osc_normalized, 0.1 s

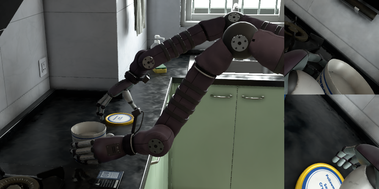R 807 -249 17, 0 4 -100, 92 39 2, 114, tips 15 -31 134, 21 115 137, 4 115 137, -12 116 133, -29 116 115. L 832 90 63, 66 -68 -31, -72 -70 0, 100, tips 15 19 139, 21 -97 141, 4 -96 141, -13 -94 137, -28 -93 121. Camera 494 1206 611, 14 -94 -32, -99 -15 -1

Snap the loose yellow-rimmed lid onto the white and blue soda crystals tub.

[0.001, 0.001, -0.007, 0.000, 0.000, 0.000, -1.00, 0.000, 0.000, 0.000, 0.000, 0.000, 0.000, 0.000, 0.000, 0.000, 0.000, 0.000, 0.000, 0.000, 0.000, 0.000, 0.000, 0.000, 0.000, 0.000, 0.000, 0.000, -0.50, 0.000, 0.000, 0.000, 0.000, 0.000, 0.000, 0.000, 0.000, 0.000, 0.000, 0.000, 0.000, 0.000, 0.000, 0.000]
